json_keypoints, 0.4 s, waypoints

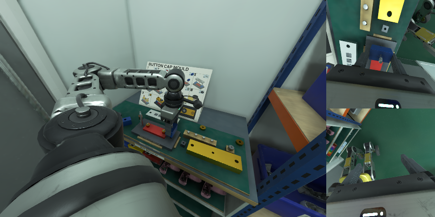R 200 -299 1053, 0 0 -100, 0 -100 0, 110. L 293 337 917, 0 0 -100, -87 -50 0, 58. Base. Head 58 35. Camera 86 75 1251, 43 69 -58, 85 -53 0
{"right": {"points": [199.6, -299.3, 1173.1, 199.6, -234.2, 1053.1, 199.6, -364.2, 1053.0]}, "left": {"points": [293.7, 337.0, 1037.1, 259.8, 317.5, 917.1, 327.2, 356.3, 917.0]}, "base": [0.0, 0.0, 0.000], "head": [1.014, 0.615]}

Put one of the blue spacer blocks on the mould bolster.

{"right": {"points": [199.6, -299.8, 1173.4, 199.6, -234.7, 1053.5, 199.6, -364.7, 1053.4]}, "left": {"points": [293.7, 337.0, 1000.6, 264.1, 320.0, 880.7, 322.7, 353.9, 880.5]}, "base": [0.1, -0.1, 0.000], "head": [1.011, 0.615]}
